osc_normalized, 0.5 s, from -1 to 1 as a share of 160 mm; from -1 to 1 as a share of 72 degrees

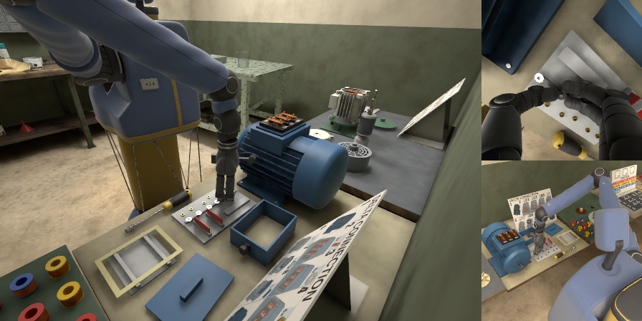R 652 -35 29, -1 0 -100, 69 -72 0, 5, tips 0 -16 159, 15 9 159, -15 15 161. Camera 1155 -418 534, -65 57 -51, 65 76 2

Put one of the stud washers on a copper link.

[0.016, 0.079, 0.524, -0.001, 0.001, 0.003, 1.00, 0.000, 0.000, 0.000, 0.000, 0.000, 0.000, 0.000, 0.000, 0.000]
